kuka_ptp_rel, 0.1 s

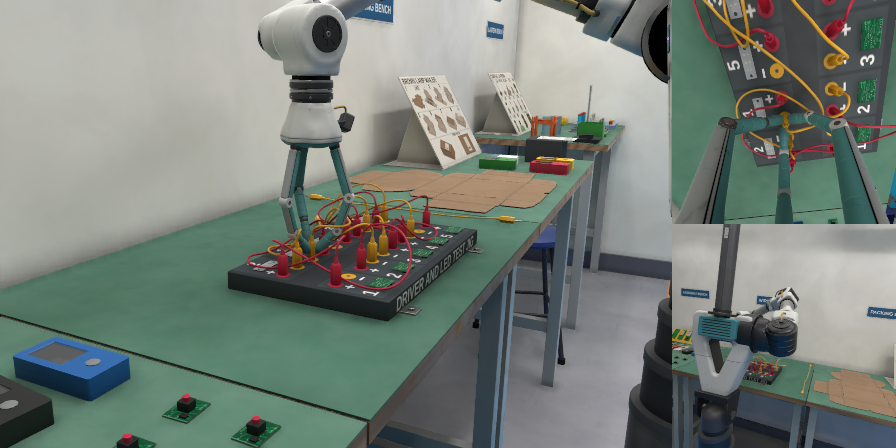R joints 122 -6 -127 75 -52 63 105, 523 178 849, 0 1 -100, -75 66 0, 5, tips 0 -6 198, 9 7 199, -8 5 199. Torso joints 253. Base. Camera 107 947 1102, 42 -87 -25, -90 -44 1

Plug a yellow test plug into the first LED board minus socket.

PTP_REL {A1 -0.01, A2 -0.02, A3 0.00, A4 -0.05, A5 0.01, A6 0.03, A7 -0.03}
GRIP(62.3)
